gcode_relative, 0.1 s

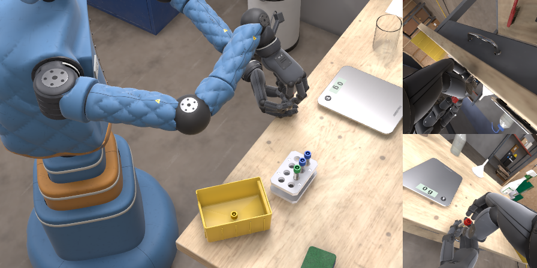R 646 -235 84, 0 0 -100, 59 -81 0, 30, tips 17 23 123, 26 70 124, 6 70 124, -13 41 65. L 659 -237 30, 88 -48 -3, 46 82 33, 0, tips 27 -50 119, 25 -60 123, 6 -32 82, -13 -48 117. Camera 314 -1375 1409, 5 62 -78, 98 -17 -7

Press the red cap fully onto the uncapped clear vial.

T1 G91 G1 X0.4 Y-0.1 Z0.4 A-0.2 B-0.3 C0.5 S30.2
T2 G91 G1 X0.0 Y0.0 Z0.0 A0.0 B0.0 C0.0 S0.2
